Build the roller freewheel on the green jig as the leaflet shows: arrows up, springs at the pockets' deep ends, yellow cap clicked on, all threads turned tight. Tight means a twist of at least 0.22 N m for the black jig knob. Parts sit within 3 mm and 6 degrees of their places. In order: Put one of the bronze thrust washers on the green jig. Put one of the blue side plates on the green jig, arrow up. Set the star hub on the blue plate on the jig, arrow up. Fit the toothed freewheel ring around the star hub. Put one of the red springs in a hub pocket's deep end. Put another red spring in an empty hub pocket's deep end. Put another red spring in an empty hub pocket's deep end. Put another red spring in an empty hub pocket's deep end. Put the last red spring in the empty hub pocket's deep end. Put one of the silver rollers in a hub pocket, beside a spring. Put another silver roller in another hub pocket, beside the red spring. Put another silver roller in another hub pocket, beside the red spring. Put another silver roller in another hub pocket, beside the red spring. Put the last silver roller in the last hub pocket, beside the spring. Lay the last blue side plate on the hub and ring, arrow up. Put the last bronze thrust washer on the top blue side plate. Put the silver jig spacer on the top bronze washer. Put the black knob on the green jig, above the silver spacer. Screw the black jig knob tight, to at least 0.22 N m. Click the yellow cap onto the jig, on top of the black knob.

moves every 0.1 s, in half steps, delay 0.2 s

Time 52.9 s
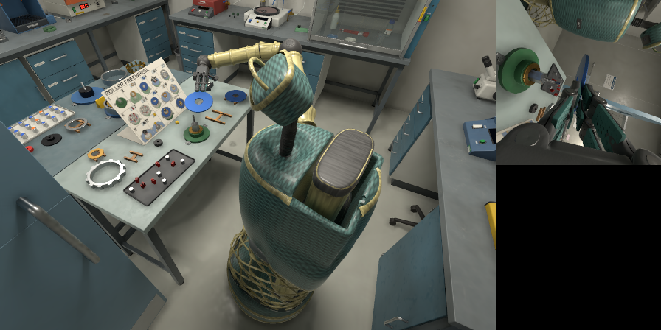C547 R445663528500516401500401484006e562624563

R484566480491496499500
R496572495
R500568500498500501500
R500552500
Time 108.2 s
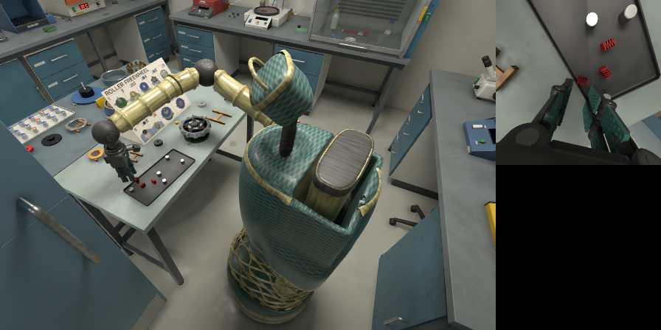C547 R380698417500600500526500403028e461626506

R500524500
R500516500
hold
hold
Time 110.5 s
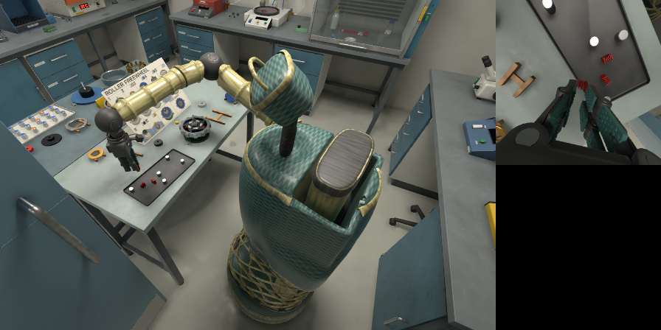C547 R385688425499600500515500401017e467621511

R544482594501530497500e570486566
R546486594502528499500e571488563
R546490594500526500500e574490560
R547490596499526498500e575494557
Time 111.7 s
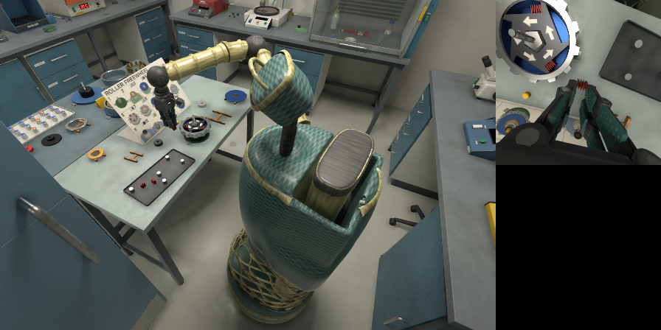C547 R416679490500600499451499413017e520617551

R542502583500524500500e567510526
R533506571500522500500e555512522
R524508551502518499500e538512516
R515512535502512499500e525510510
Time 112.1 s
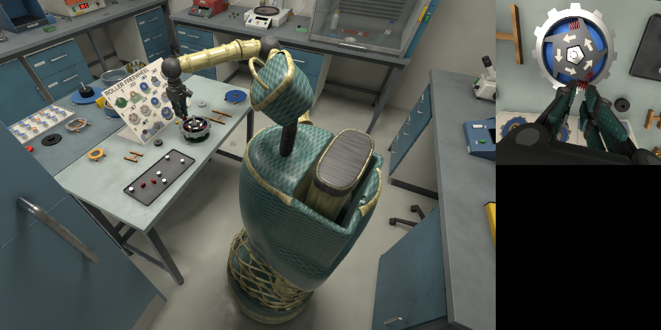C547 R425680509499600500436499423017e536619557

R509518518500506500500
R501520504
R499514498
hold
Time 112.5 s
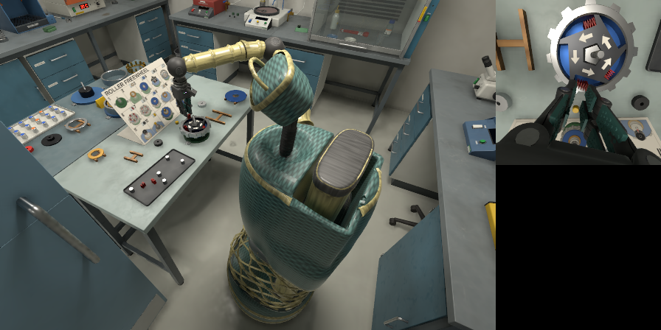C547 R427683514500600500432499427017e539621559

hold
hold
R500508500
R500516500
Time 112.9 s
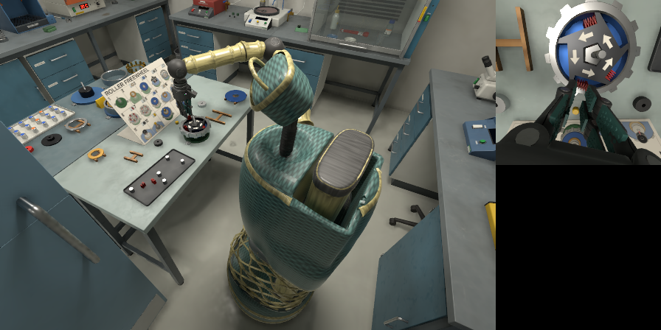C547 R427684513500600500432500427017e539622559

R503522501
R504522500500502500500
R507518502
R508510503
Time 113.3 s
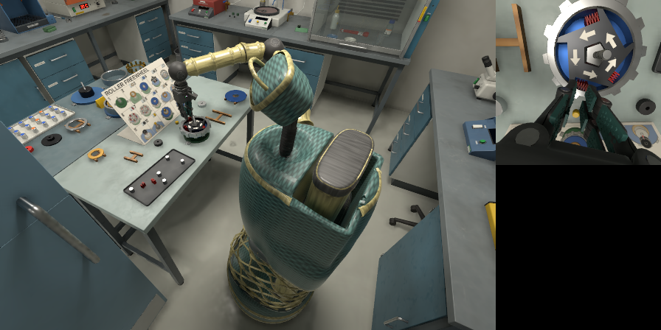C547 R427688514500600500431500427017e539622559

hold
hold
hold
R499500498502500499510
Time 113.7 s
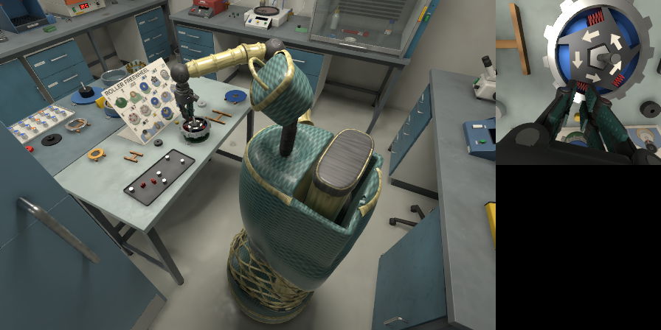C547 R429690514499600500431499428017e540623560

R499500498500500500508
hold
hold
R500490500e498502501
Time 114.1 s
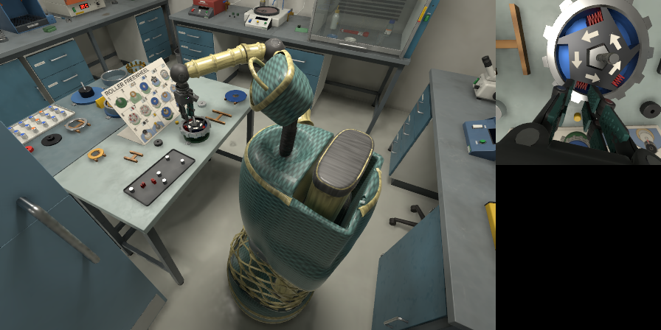C547 R428690514500600500431500428025e540623560

R500470500e499496498
R497446493500498500500e499480492
R494422479502496499500e492466484
R486416456502496499500e478458476
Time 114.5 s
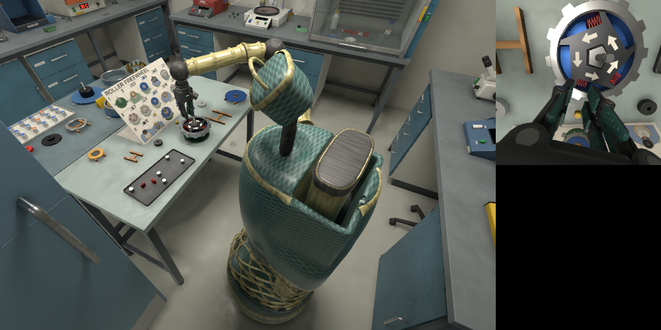C547 R428686514500600500431500428025e540623560

R478428431500494500500e461458470
R472450414500494500497e447460467
R468472403499494498500e437466464
R464490400500494500500e433474463
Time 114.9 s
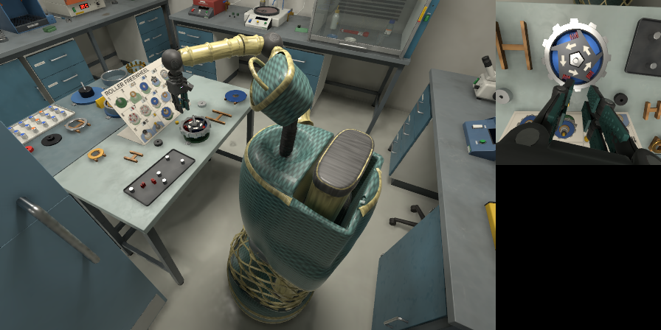C547 R424669500500600500434500425022e533613553

R464502398e430480462
R466512399498496501500e429484460
R468518399498494501500e429488459
R467522401500494500500e428492457
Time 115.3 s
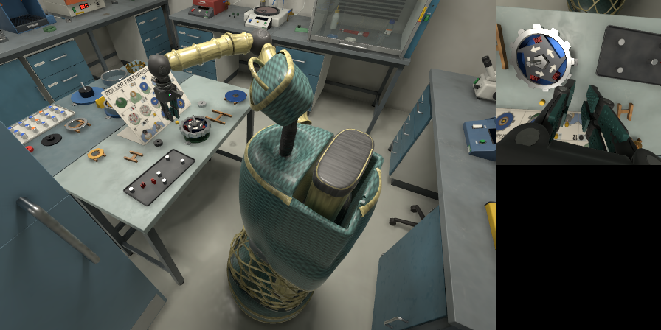C547 R417668481500600501437500423022e521608547

R467524401500496500500e427494455
R466528399498496501500e427496453
R467530401498496501500e428500450
R466534406498496501500e429504448
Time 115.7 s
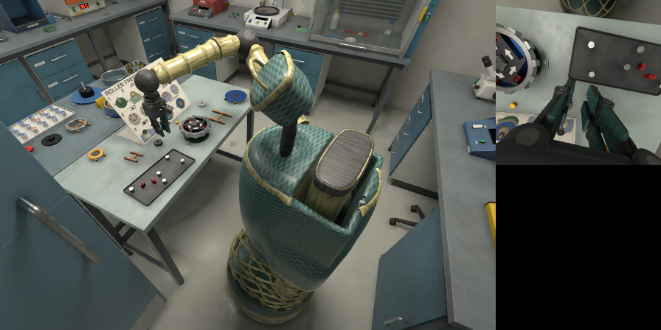C547 R410673459500600501440501420022e505606537

R466536406498496501500e429506443
R469540407500494500500e429508443
R469546407e431514443
R471550419498496501500e438518449
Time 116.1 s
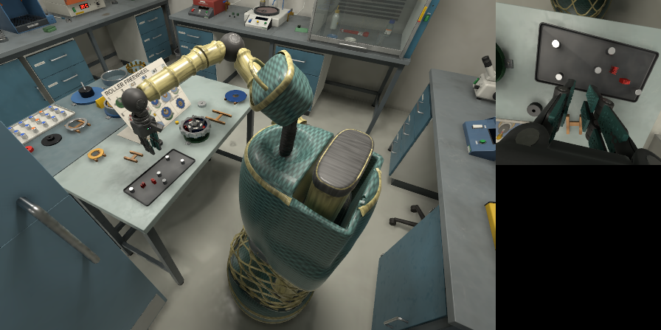C547 R402682436501600500443501418022e485607522

R479552438499496503500e450522459
R487546460e465520475
R494538479498498501500
R495524493
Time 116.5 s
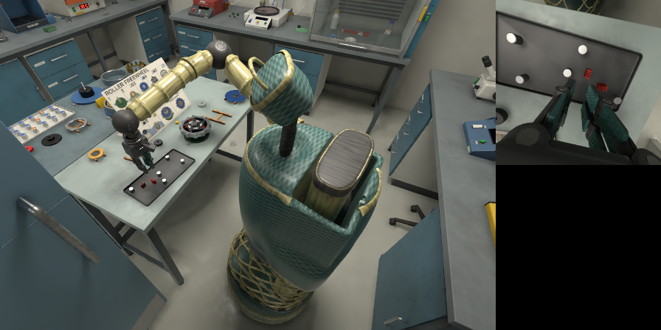C547 R398691422500600501445501417022e475609513

R499510498
hold
hold
hold
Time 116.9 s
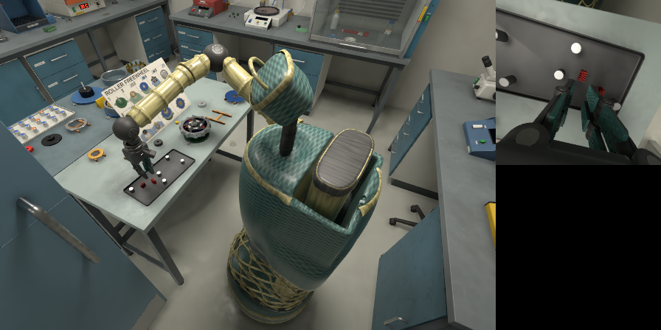C547 R397696421500600500445500416022e472612512

R504506499500504500500
R509514496500506500500
R511520494500508500500
R511524496500510500500
R507522497e496508500
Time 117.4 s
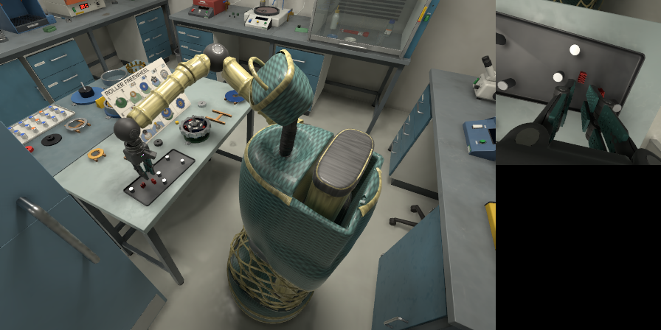C547 R398697420500600500443500417022e472612512

R504516499e496510501
R502510499e499506503
Re497502499
hold
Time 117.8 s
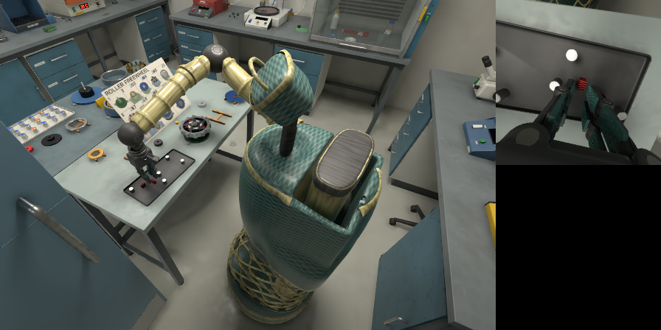C547 R400702420500600500440500420022e472613512

R498498501500500500486
hold
R500500500
hold
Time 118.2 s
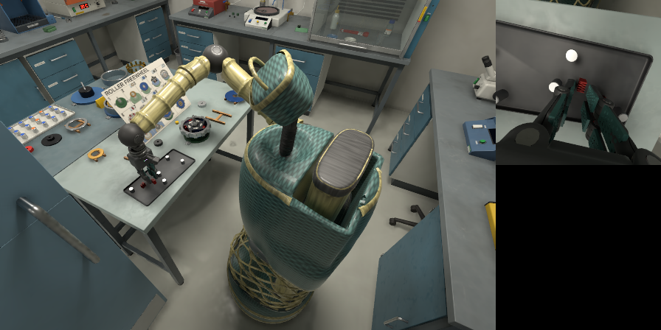C547 R400702420500600500440500420019e472613512

hold
R500500500500500500496
hold
hold
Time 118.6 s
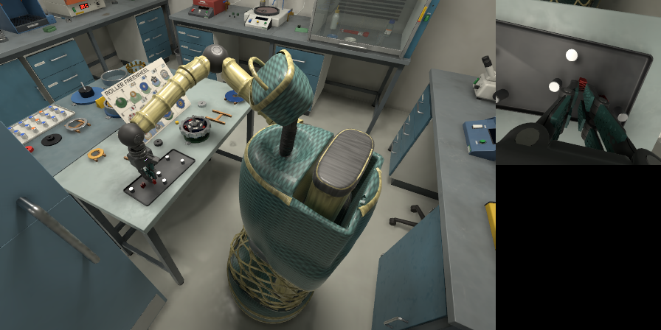C547 R400702420500600500440500420011e472613512

R499482498
R503460501500498500500e511486500
R509444514500490500500e522484513
R518442532500482500500e532486528
R531446559502474499500e549490550
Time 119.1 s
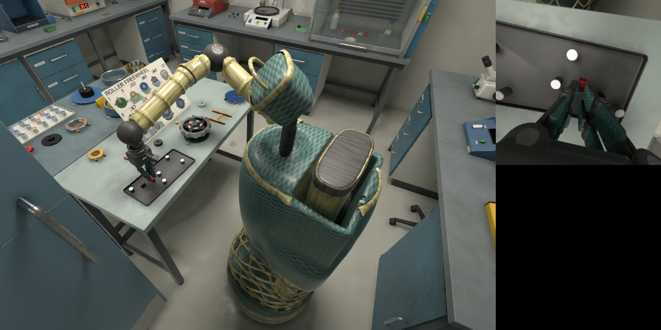C547 R400698420500600500440500420011e473611512

R542456578502468499500e564498568
R550468592500466500500e572508578
R552478598500466500500e577514580
R552486598501468497500e578518575
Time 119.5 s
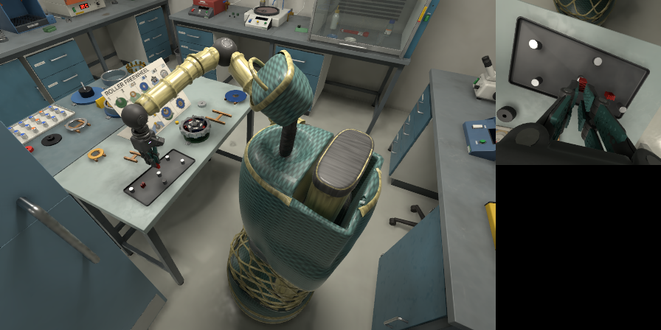C547 R406687431500600500456500410011e483609522

R553490595501468497500e580522570
R553494595502468499500e583524567
R554494597502468499500e586526564
R552494598502468499500e587528559
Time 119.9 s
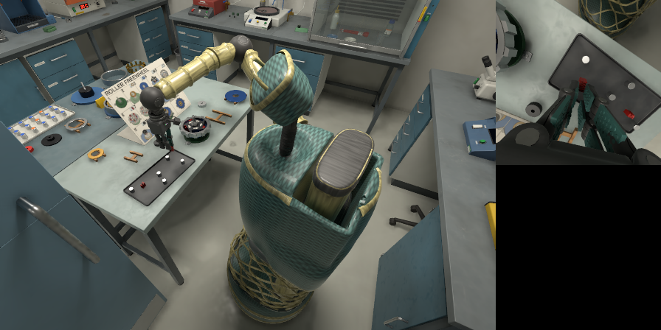C547 R417683452500600499480499402011e501613539

R551496594501470497500e587530555
R544498584501474497500e576528544
R538500571502478499500e566524533
R527502550502482499500e547518523
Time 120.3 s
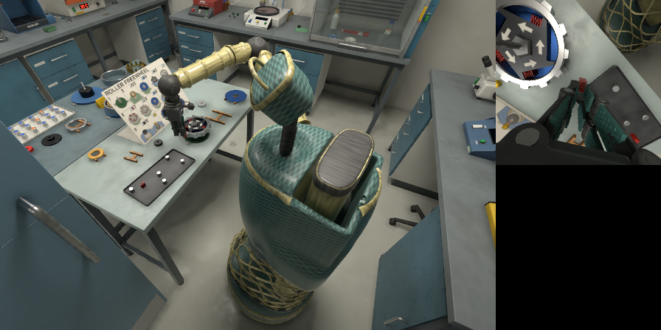C547 R428681473499600500503500400011e520619552

R519506533502488499500
R508514516502494499500
R502518506
R500512500500498500500
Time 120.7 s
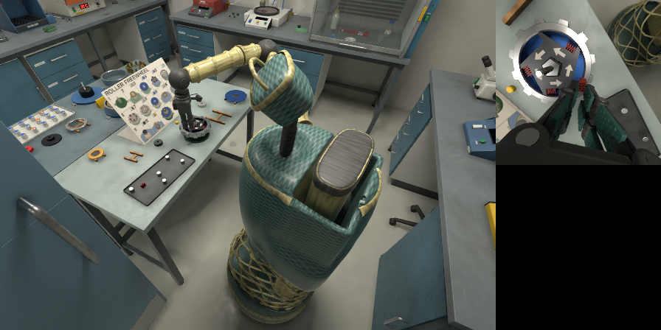C547 R435682485500600500517500401011e532624558

R499504498
hold
hold
R498508501
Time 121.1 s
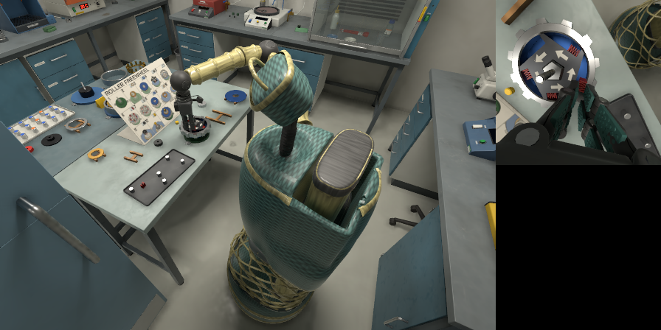C547 R435685486500600500518500402011e532625559

R497516503500502500500
R497522503
R496522501e493514503
R494516500
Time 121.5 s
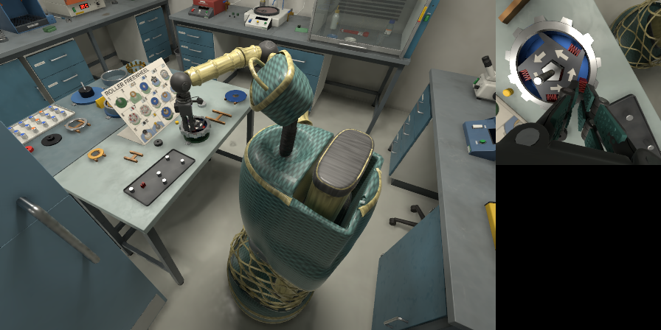C547 R435687487500600500518500402011e532625559

R492510501
R494504500
hold
hold
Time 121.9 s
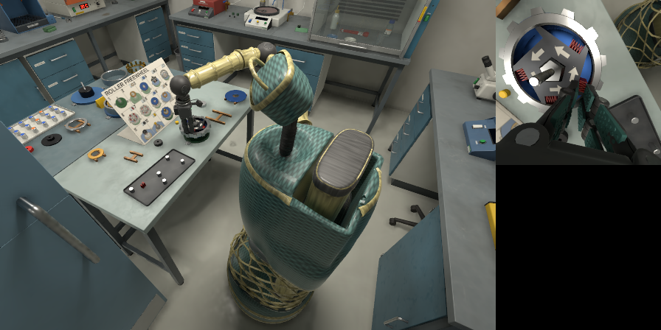C547 R434690487500600500518500402011e530627559

R499500498500500500510
R499500498500500500508
hold
hold
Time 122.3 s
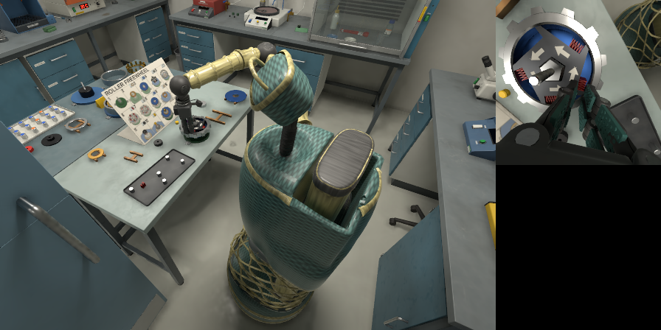C547 R434690487500600500518500402020e530627559

R500492500
R497478499500502500500
R489470483500506500500
R475474456500512500500e460480479
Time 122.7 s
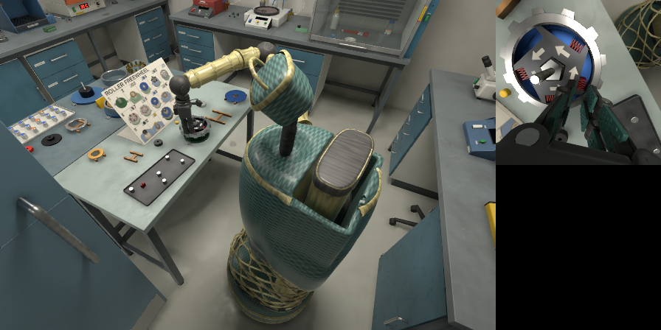C547 R434689487500600500517500402019e530627559

R458482435500516500509e434478467
R445488418500518500500e417472456
R442490409500520500500e410470449
R441494405500522500500e410474442
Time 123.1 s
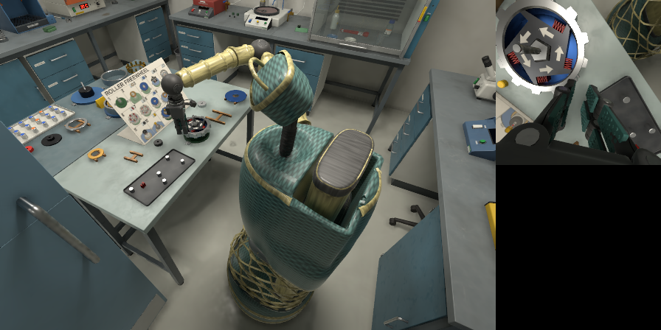C547 R425684474500600500506500400029e517621552

R439498407498522501500e413478439
R439502407498520501500e416482438
R441502407499520503500e417484433
R441504407501520502500e420486430
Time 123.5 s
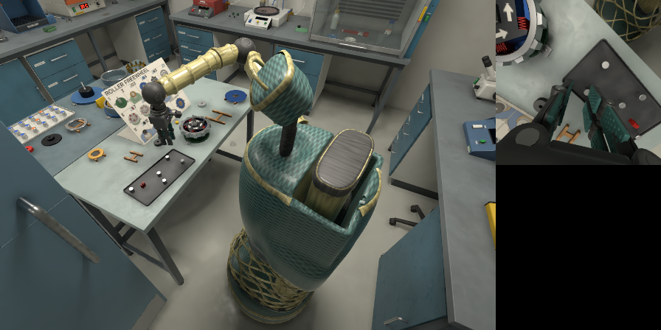C547 R414683457501600500492500400028e503616542

R439506407498520501500e423488426
R439512407498520501500e426492423
R443516411499522503500e430498422
R443522412501522502500e432504423
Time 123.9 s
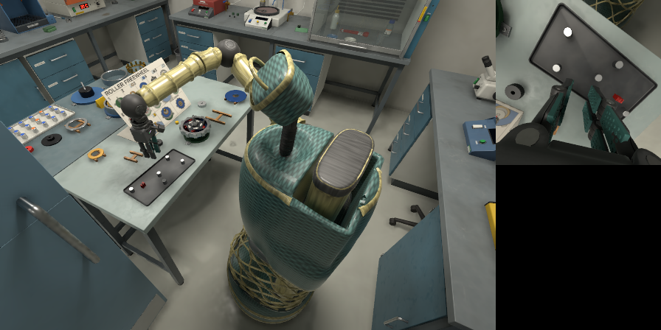C547 R401684436501600500477500403028e484613526

R449528423498520501500e442508430
R460536438498518501500e453512445
R473538461499514503500e468514465
R487532482499508503500e481512484
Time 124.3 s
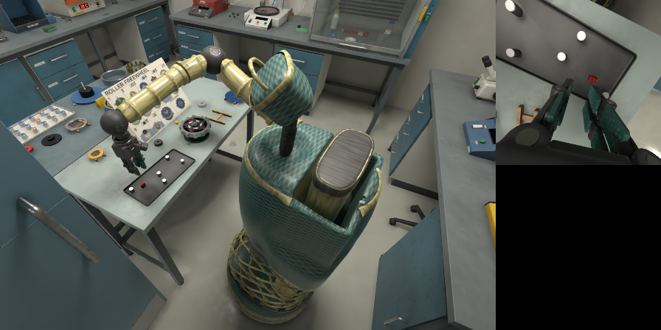C547 R389689418501600500462500408028e470613509

R495522493e492510497
R500510500500502500500
hold
hold
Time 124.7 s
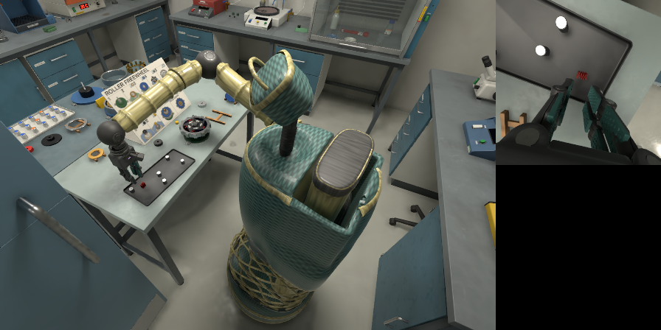C547 R387696414500600500457500410028e465616504

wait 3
R500500500
hold
hold
R507514497
R515528494
R513532495500498500500e496514506
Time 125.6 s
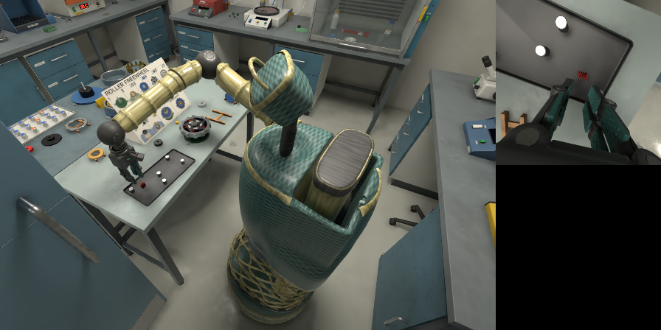C547 R387696414500600500456500410028e465616504

R507526497
R502516499
hold
hold
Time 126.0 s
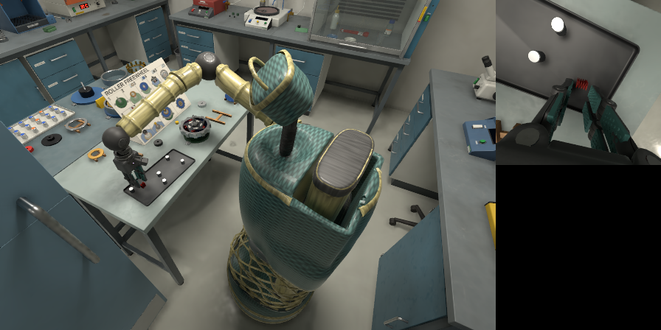C547 R389702413500600500457500410028e464618504

R500498500500500500485
hold
hold
hold
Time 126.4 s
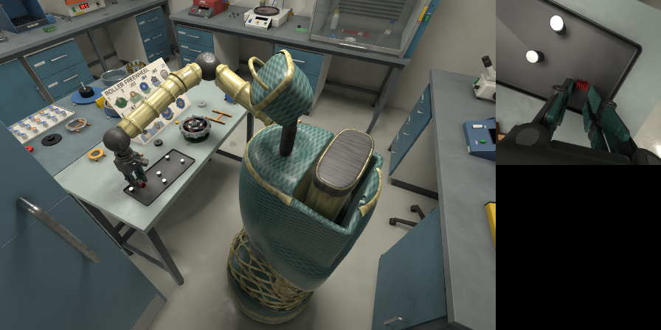C547 R389702413500600500457500410024e464618504

hold
R500500500500500500494
hold
hold
R502480499
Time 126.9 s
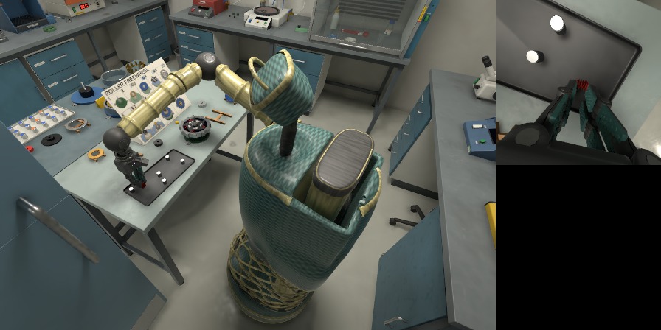C547 R389702413500600500457500410017e464618504

R502458499500502500500e511482500
R503434503501510502500e518470502
R506422511500516500500e525460503
R513408523500522500500e538450509
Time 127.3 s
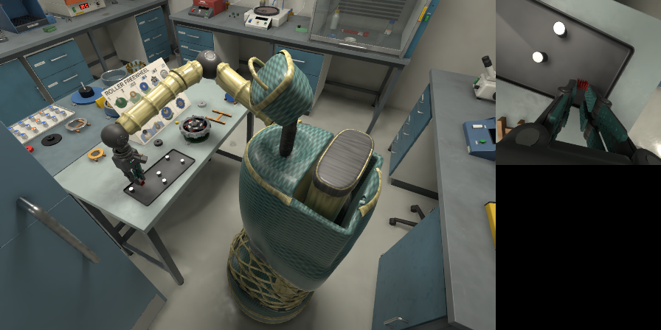C547 R389696413500600500456500410017e465616504

R522404536500528500500e548448520
R532410552500532500500e559448531
R540422566499534498500e567452541
R544438577499536498500e573460547
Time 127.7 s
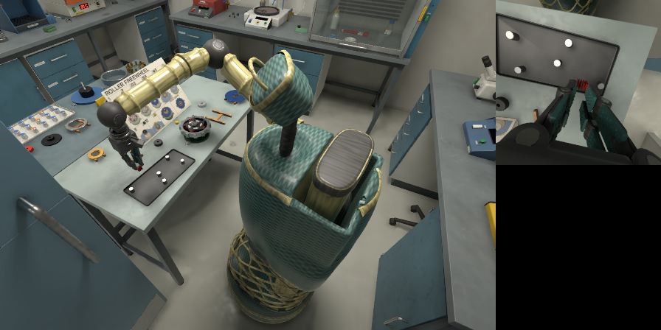C547 R393676420499600500440500420017e473606507

R549448584499536498500e577468552
R553460589501536497500e581474555
R554468593502536499500e583480554
R554478593500534500500e585486555
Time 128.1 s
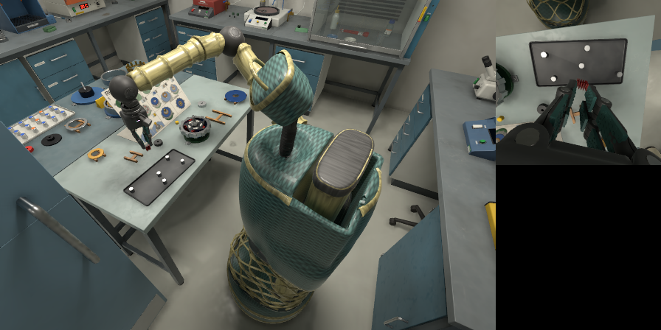C547 R404662439500600500419500442017e494595520

R555484595499534498500e586490553
R556488597499534498500e586496551
R553492595502532499500e587500548
R554496597502532499500e588504546
